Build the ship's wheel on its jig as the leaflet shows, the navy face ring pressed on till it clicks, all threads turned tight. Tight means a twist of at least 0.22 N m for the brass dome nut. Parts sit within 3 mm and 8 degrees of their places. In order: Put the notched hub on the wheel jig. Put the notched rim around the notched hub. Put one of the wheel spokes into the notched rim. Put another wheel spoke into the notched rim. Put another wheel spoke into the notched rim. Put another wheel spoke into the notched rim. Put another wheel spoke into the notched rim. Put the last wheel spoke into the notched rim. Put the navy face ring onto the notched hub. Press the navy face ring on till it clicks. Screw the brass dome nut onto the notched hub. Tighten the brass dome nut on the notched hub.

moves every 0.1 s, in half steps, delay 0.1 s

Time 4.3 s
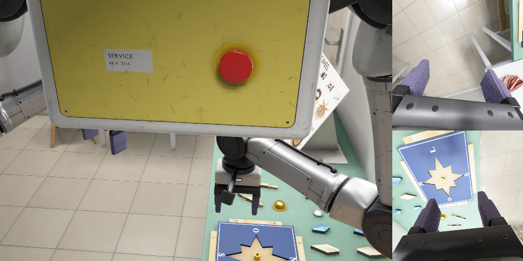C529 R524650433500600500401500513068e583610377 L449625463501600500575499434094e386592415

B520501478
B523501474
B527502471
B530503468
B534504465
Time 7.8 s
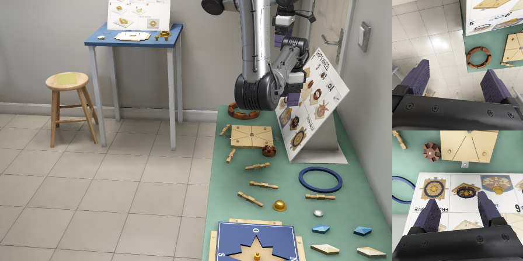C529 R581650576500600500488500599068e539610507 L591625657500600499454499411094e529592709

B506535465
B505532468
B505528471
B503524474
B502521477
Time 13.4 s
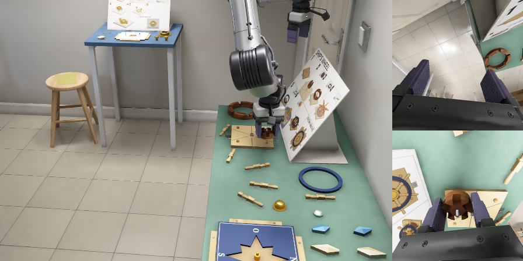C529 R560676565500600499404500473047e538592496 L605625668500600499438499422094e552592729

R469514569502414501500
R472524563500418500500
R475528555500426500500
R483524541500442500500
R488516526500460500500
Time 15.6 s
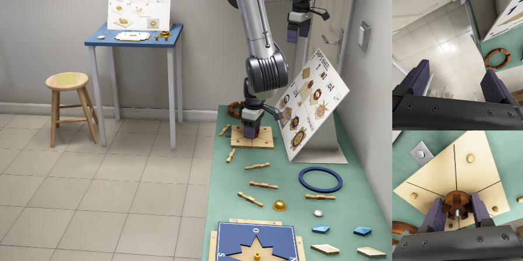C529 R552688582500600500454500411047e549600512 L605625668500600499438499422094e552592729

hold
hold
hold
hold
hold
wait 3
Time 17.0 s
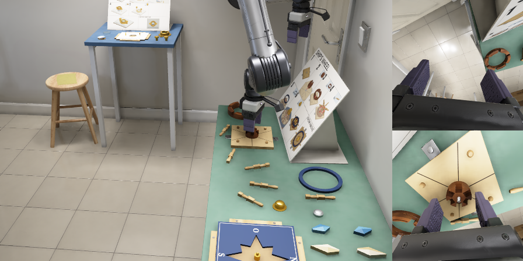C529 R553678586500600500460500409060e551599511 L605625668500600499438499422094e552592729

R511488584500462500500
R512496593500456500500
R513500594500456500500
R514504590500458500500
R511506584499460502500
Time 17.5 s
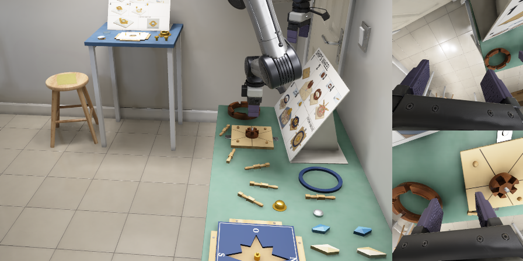C529 R556677610500600500498500400060e563604533 L605625668500600499438500422094e552592729

R509506572500466500500
R505504552502474501500
R503504530502484501500
R502502510
hold
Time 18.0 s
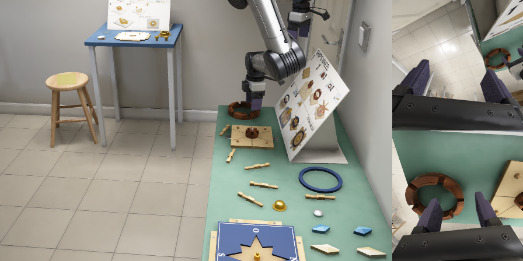C529 R558678622500600500519500402060e567604546 L605625668500600499438499422094e552592729

hold
R500500500
R497504500500500500480
R480522496
R467542492
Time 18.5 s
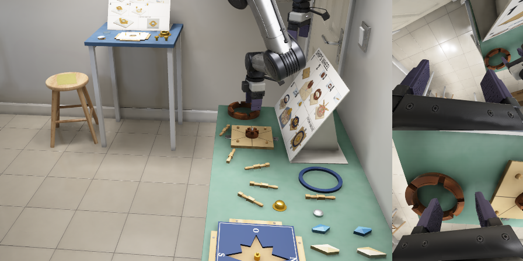C529 R557680622500600500519500402060e566605546 L605625668500600499438499422094e552592729

R474546493
R491538498
R501526498
R500514500500498500500
R499506502
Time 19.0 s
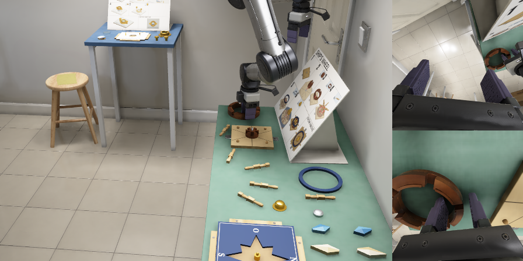C529 R553689621500600500519500402040e562606548 L605625668500600499438499422094e552592729

hold
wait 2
R501500498500500500460
hold
R500500500
hold
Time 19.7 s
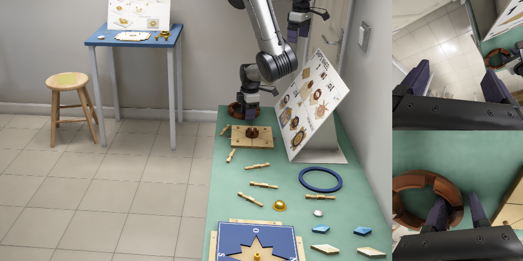C529 R553690621500600500520500402038e562606549 L605625668500600499438499422094e552592729

hold
hold
hold
hold
R500484500
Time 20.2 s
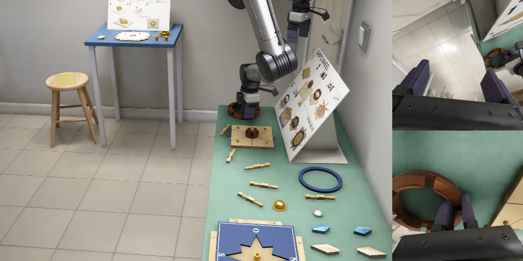C529 R553689621500600500520500402017e562606549 L605625668500600499438499422094e552592729

R500454500
R501436490500502500500
R501438472500504500500
R499454443500508500500
R497474415500512500500
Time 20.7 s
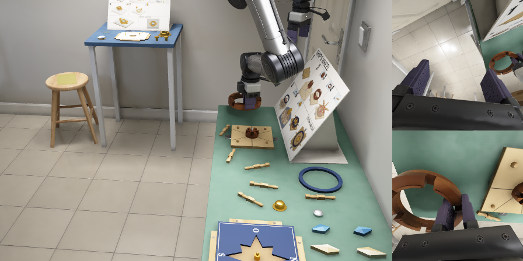C529 R553675615500600500516500401017e565604538 L605625668500600499438499422094e552592729

R498488400500516500500
R497498397500518500500
R497502397500516500500
R496504398500516500500
R496506401499516502500
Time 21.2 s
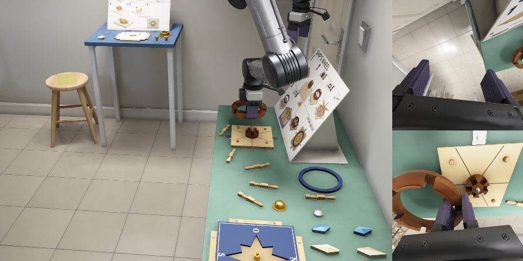C529 R552674587500600500501500400017e560596512 L605625668500600499438499422094e552592729

R497508407499516502500
R498508424500512500500
R499508443500508500500
R499506467500506500500
R501502487
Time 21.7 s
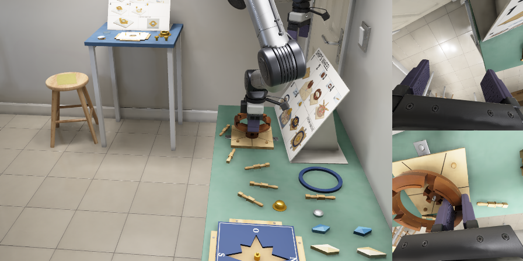C529 R551676569499600500490500400017e555589498 L605625668500600499438499422094e552592729

hold
R500500500
hold
R500508500
R500522500498500499500
R500530500
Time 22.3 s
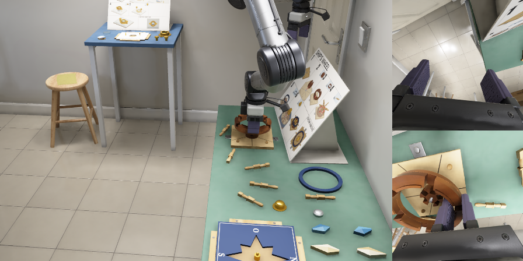C529 R551678568500600500490500400017e554590499 L605625668500600499438499422094e552592729

R499532502
R500528500
R500520500
R500514500
R500510500
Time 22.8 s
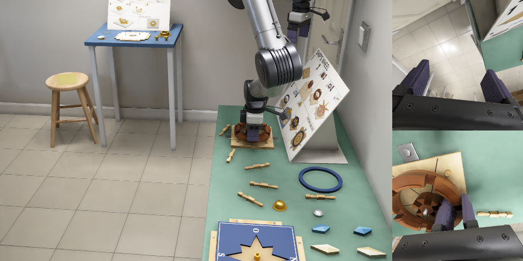C529 R551685568500600499490499400017e554592502 L605625668500600499438499422094e552592729

R500506500
R500502500
hold
hold
R500500500500500500512
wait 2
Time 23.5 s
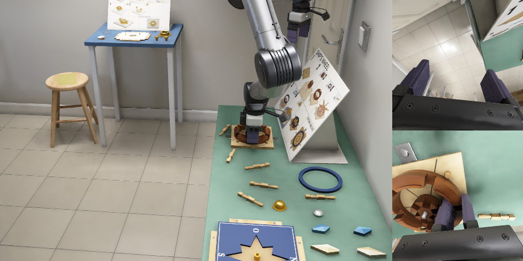C529 R551686568500600500490500400017e554592502 L605625668500600499438499422094e552592729

hold
hold
hold
R500484500e510492495
R500454500
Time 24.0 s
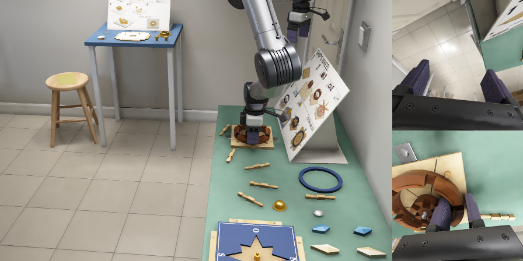C529 R551685568500600500490500400029e554592502 L605625668500600499438499422094e552592729

R500446482500496500500
R494464449500486500500
R490484420500476500500
R491496401500470500500
R492506397500470500500
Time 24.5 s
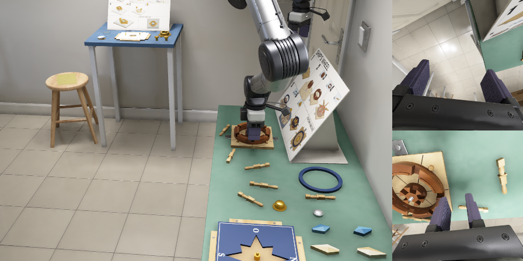C529 R550677553500600500506500400029e554580488 L605625668500600499438499422094e552592729

R491514401500472500500
R492516418502476501500
R496514441500482500500
R498510466500488500500
R498504487
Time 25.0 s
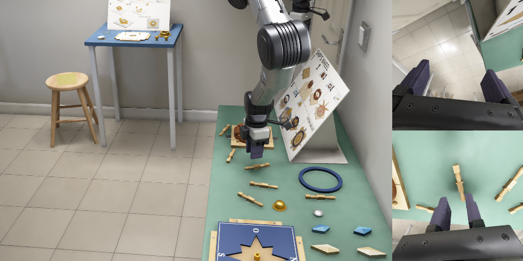C529 R548680534500600500526500404029e551572481 L605625668500600499438499422094e552592729

hold
R500500500
hold
R490512496
R472534489
R470546489
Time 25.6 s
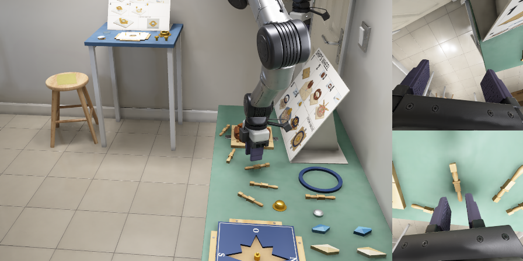C529 R546682532500600500527500404029e550573481 L605625668500600499438499422094e552592729

R483544495
R498532499498498499500
R502518501
R500510500
hold
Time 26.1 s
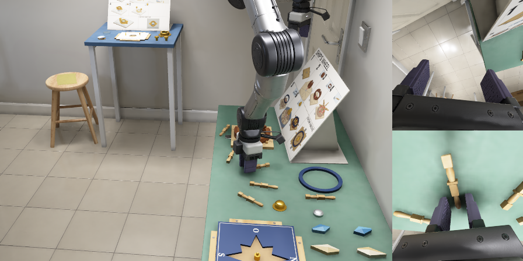C529 R543691532500600500527500404029e549578485 L605625668500600499438499422094e552592729

hold
hold
R500500500500500500471
hold
hold
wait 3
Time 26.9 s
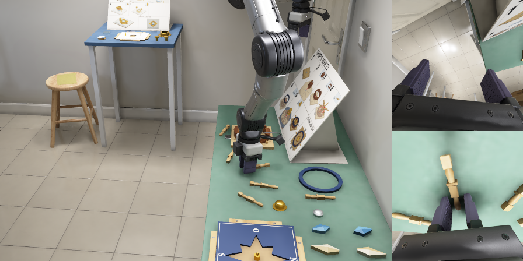C529 R543692531500600500527499404016e549578485 L605625668500600499438499422094e552592729

hold
hold
R500482500
R500452500
R499438510
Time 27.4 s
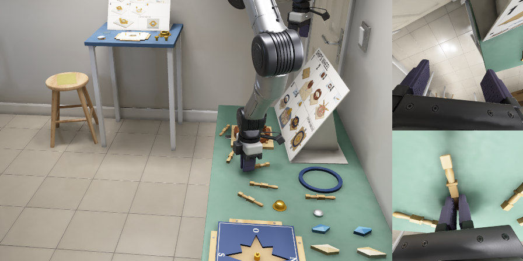C529 R543689532500600500527499404008e548575483 L605625668500600499438499422094e552592729

R495438530500498500500
R491454562500496500500
R489474589500492500500
R487490606502490501500
R485500612502490501500
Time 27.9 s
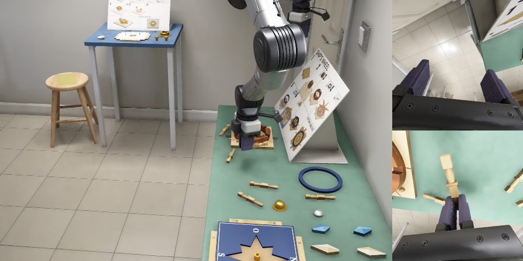C529 R541676547500600500532500405008e551579487 L605625668500600499438499422094e552592729

R484506606500490500500
R487510597500490500500
R490510581500492500500e520546565
R493510560500494500500
R497506534
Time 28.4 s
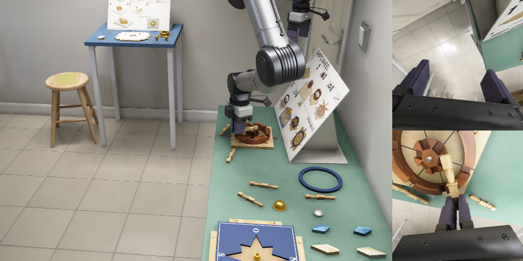C529 R538678573500600500540500408008e556593504 L605625668500600500438499422094e552592729

R498502514
hold
hold
hold
R481504489500498500500
